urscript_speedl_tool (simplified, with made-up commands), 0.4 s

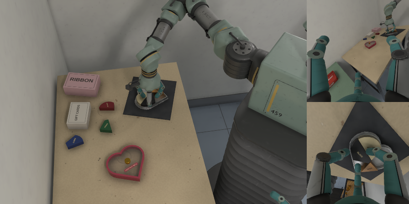R -29 1097 918, 0 100 0, 4 0 100, 46, tips 0 -31 146, 28 15 146, -27 15 146. L 260 854 303, -84 7 54, 53 -12 84, 142, tips 0 82 147, 71 -41 147, -71 -41 147. Base. Camera 1139, -1 77 63, 100 1 0

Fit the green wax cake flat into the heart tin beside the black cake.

right: speedl(in_tool([0.006, -0.006, -0.029, 0.00, 0.00, 0.00]), a=5)
right: rq_move(159)
right: set_thumb([0.000, -0.011, 0.002])
right: set_index([0.010, 0.007, 0.000])
right: set_middle([-0.008, 0.006, 0.000])
left: speedl(in_tool([0.000, 0.000, 0.000, 0.00, 0.00, 0.00]), a=5)
left: rq_move(0)
left: set_thumb([0.000, 0.000, 0.000])
left: set_index([0.000, 0.000, 0.000])
left: set_middle([0.000, 0.000, 0.000])
set_base([0.000, 0.000, 0.000])
